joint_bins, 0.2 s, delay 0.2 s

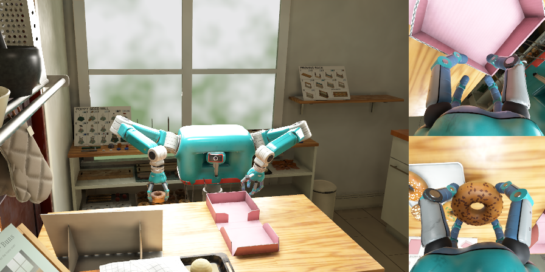R joints 122 85 -117 115 110 -72 -2, 424 -353 110, 1 0 -100, 71 70 1, 83, tips 0 -47 123, 48 0 123, 0 49 123, -48 0 123. L joints 113 51 -98 98 -47 71 -37, 426 104 119, -26 -23 -94, -3 -97 24, 49, tips 0 31 124, 30 0 123, 0 -31 124, -31 0 123. Torso joints 309. Base. Camera 2160 -435 891, -95 17 -27, 17 99 2

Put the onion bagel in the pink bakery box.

130 98 133 122 136 137 147 137 128 128 128 128 129 128 128 128 128 128 129 128 131 142 118 123 130 121 151 68 128 125 128 129 128 128 128 126 128 126 128 129 129 128 128 128
